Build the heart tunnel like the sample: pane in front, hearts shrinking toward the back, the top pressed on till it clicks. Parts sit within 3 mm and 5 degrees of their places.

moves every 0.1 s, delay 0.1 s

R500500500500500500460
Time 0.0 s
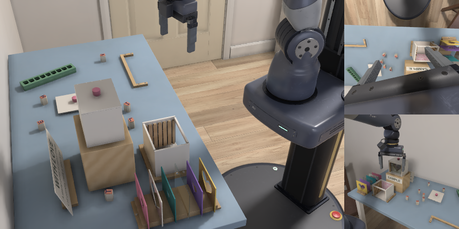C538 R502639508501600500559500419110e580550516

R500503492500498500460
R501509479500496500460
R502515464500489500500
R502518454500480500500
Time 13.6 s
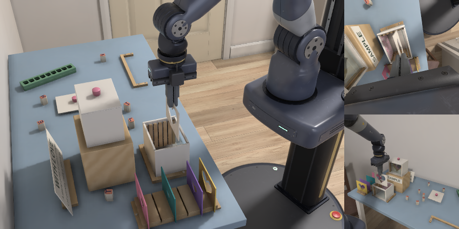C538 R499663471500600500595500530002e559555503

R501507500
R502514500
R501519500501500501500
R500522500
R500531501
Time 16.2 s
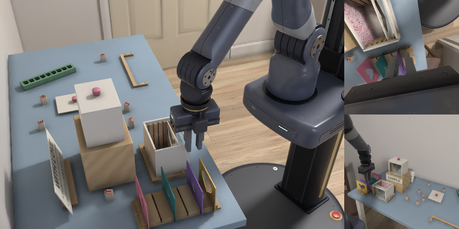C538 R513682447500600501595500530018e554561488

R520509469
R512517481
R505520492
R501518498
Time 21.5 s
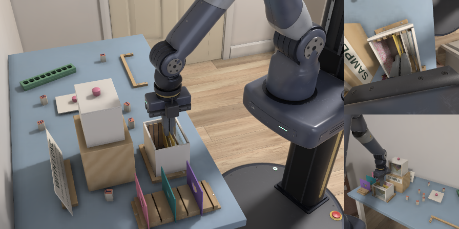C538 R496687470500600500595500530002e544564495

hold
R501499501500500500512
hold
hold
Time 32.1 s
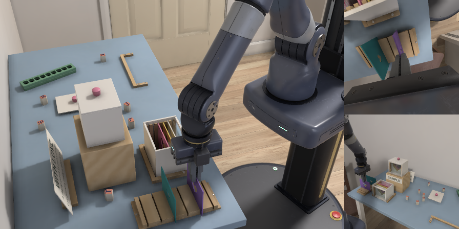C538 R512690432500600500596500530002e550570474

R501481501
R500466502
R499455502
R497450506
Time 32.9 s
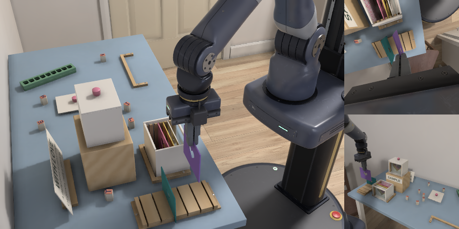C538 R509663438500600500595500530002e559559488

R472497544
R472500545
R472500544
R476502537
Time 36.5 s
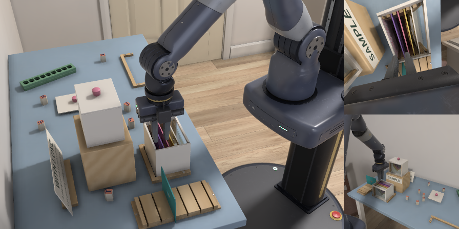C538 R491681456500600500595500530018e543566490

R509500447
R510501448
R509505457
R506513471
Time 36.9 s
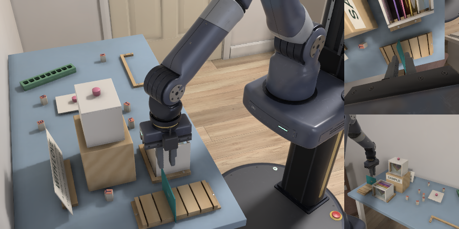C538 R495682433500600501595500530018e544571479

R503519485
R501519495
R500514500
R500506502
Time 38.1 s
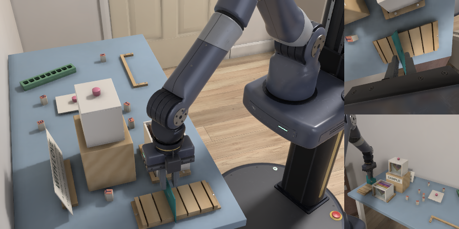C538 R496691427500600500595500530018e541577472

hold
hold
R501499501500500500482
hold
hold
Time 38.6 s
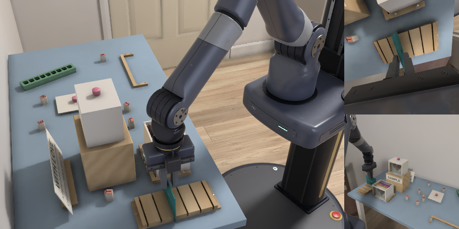C538 R496690427500600500595500530009e541577472

hold
R500493501
R500481501
R500468501
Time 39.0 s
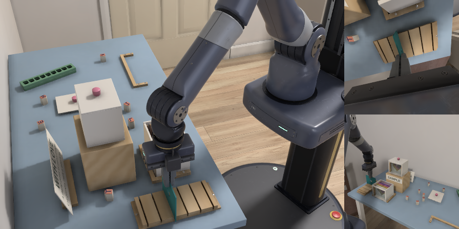C538 R496688427500600500595500530002e541576472

R500456501
R499451506
R497452514
R494461525
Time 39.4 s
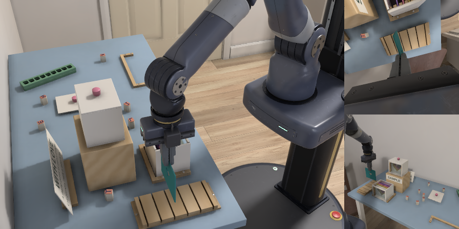C538 R495669429500600500595500530002e547569478

R491477537
R488489547
R488497550
R488499550
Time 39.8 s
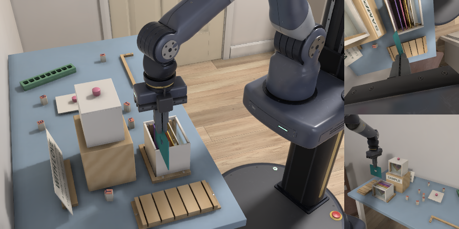C538 R491661446500600500595500530002e550563489

R488500550
R489502542
R493506528
R497508516
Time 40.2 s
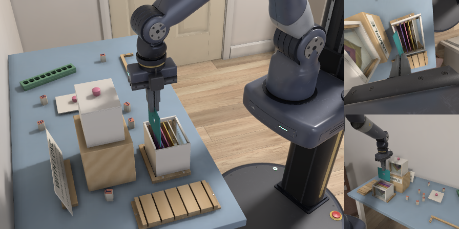C538 R486662465500600500595500530002e551560498

hold
hold
R500499500
hold
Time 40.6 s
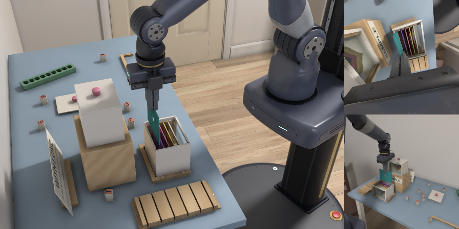C538 R486663468500600500595500530002e550560499

R500503501
R501509500
R501514500
R501517500
R500523501
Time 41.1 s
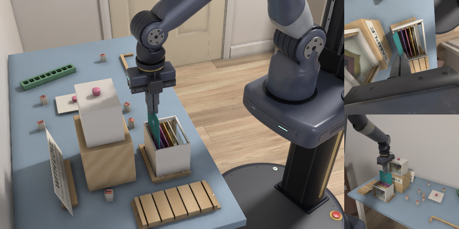C538 R486667468500600500595499530002e548561498

R500532501
R500535501
R500528500
R501518500
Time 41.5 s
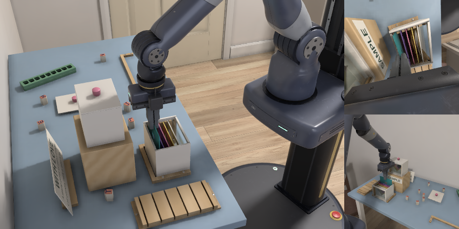C538 R486680468501600500595499530002e542565495

R501508501
R501501501
hold
hold
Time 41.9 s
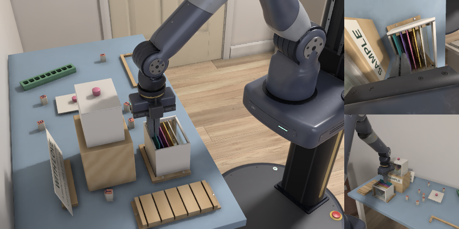C538 R486685468500600500595500530002e539567494

hold
R500499500500500500512
hold
R501500501
R501500501
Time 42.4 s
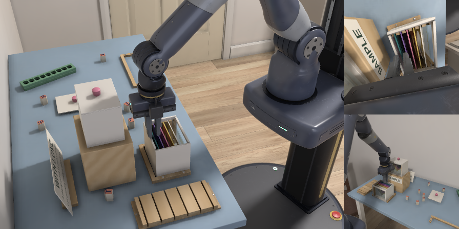C538 R486685467500600500595500530014e539567493

R500499501
R501492506
R502484514500500500526
R504485528500502501500
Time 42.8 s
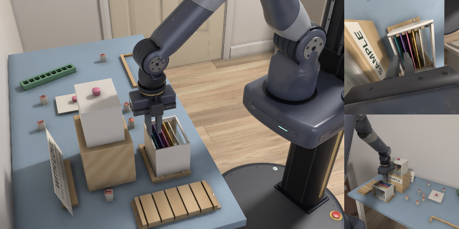C538 R486683469500600500595500530014e540566494

R504492543500504500500
R499497551500511500500
R491499552500519500500
R483500550500524500500
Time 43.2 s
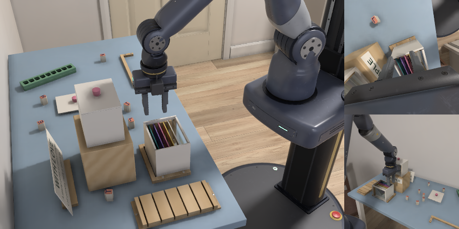C538 R486680488500600500598500517040e544562503

R476500546500527500500
R469500543500528500500
R464500539501528500500
R460500536501528500500
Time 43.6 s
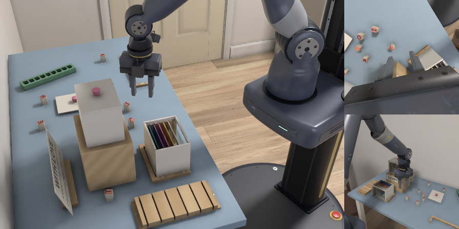C538 R475680507500600499597500477040e538564512

R458500533500528500500
R457500529500527500500
R455500527500528501500
R455500524500527501500
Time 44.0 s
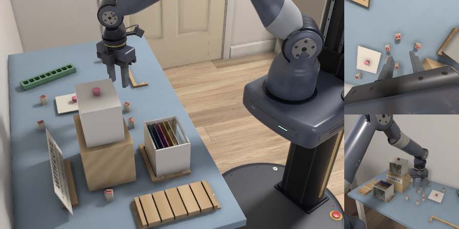C538 R456680522501600500579499438040e527573518

R454499521501527500500
R452500520501527500500
R452500519500526501500
R454505518500521501500
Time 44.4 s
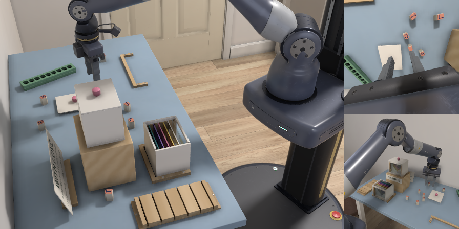C538 R435680531501600500547500412040e514587523

R458513516500514501500
R469525511500507501500
R483535506
R493535503
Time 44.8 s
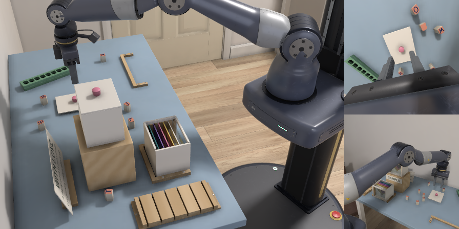C538 R419689537501600500530499405040e502611527

R498529501
R500516500
R501506499500500501500
hold
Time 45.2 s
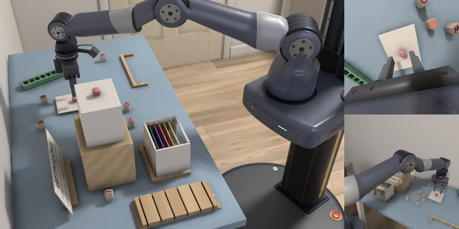C538 R418700538500600500530500405040e499621528

R501498500
hold
hold
R501498499
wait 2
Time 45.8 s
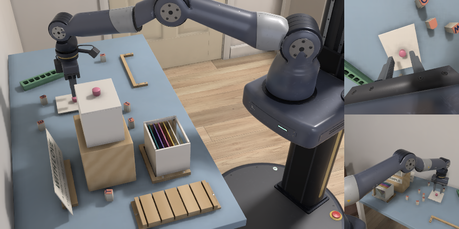C538 R418699538500600500530500405040e499620528

hold
R501509500500500500496
R500519499
R500521499
R500517500
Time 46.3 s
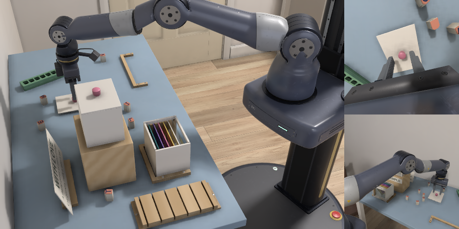C538 R418704538500600500530500405040e498623528

R501510500
hold
hold
hold
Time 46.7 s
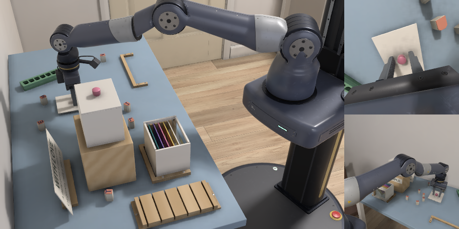C538 R418709537500600500530500405036e498626528

hold
R501499500500500500464
hold
hold
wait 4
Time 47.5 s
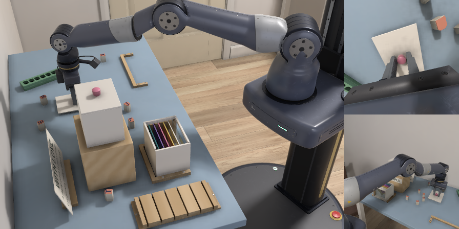C538 R418709537500600500530500405021e498626528

hold
R501491500
R500478500
R500463500
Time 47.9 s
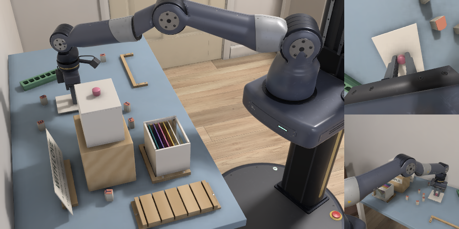C538 R418708537500600500530500405019e498625528

R501452500
R505447499
R509451498
R518463495500498500500
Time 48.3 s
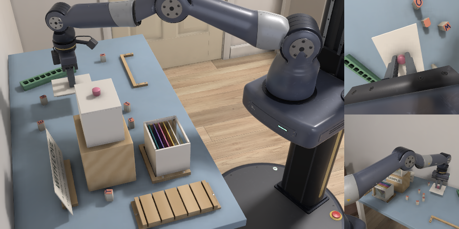C538 R418689537500600500530500405019e500615527

R531478490500494500500
R542490487500488500500
R548495485500481500500
R552498484500476499500
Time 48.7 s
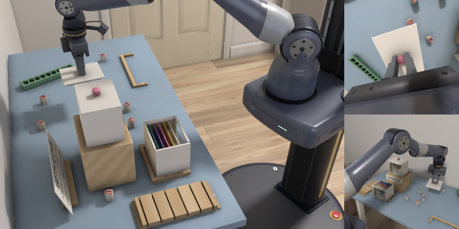C538 R430678533499600500539500408019e510593525

R553499482500473499500
R552500480500472499500
R551500479500473499500
R551500477500472500500
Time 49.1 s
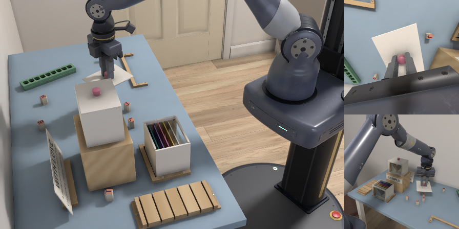C538 R452678525500600500572500430019e524575521

R549499475500472500500
R547499472500473499500
R545499469500473499500
R543499466500472500500
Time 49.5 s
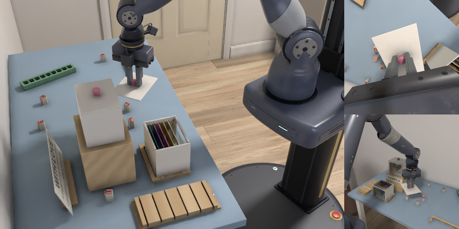C538 R473678514500600500594500466019e537565516

R538499463500473500500
R534499458500474499500
R528500453500475499500
R519500451500479500500
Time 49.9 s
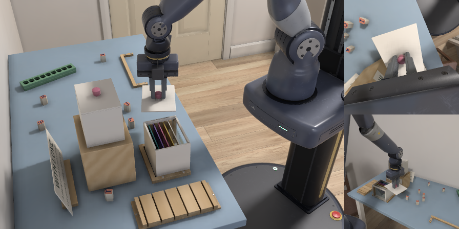C538 R491678497500600500600500508019e548559509

R509499448499486500500
R501501452499494499500
R498505464
R498506479499500500500
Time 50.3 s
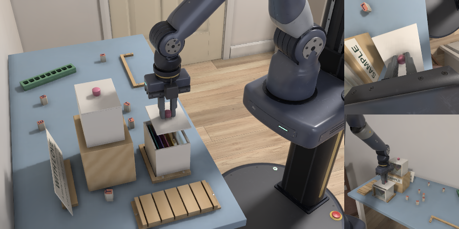C538 R495678475500600500595500530019e549560500

R499503491
hold
hold
hold
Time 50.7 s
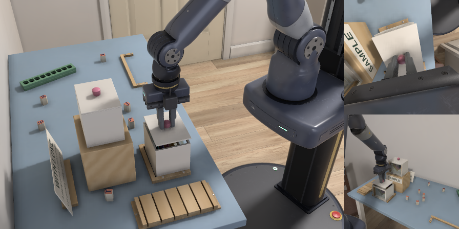C538 R495680470500600500595500530019e547562497

hold
hold
R499500501
hold
R500500501
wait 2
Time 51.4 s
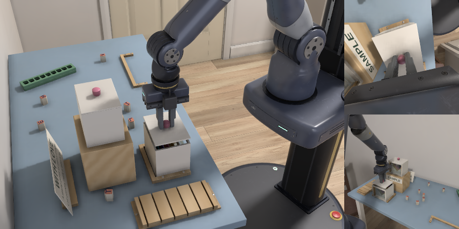C538 R494680470500600500595500530019e547562497

R500504501
R500508502
R500509501
R501509501
